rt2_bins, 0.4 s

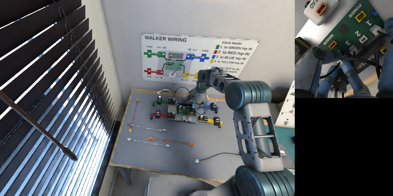R 629 -15 86, 2 0 -100, 100 4 2, 2, tips 0 -18 158, 107 0 150, 0 2 153, -30 0 158. Base. Camera 14 177 807, 65 13 -75, 19 -98 0

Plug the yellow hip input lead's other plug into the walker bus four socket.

0 128 128 142 128 128 128 255 128 128 128 128 128 128 128 128 128 128 128 128 128 128 128
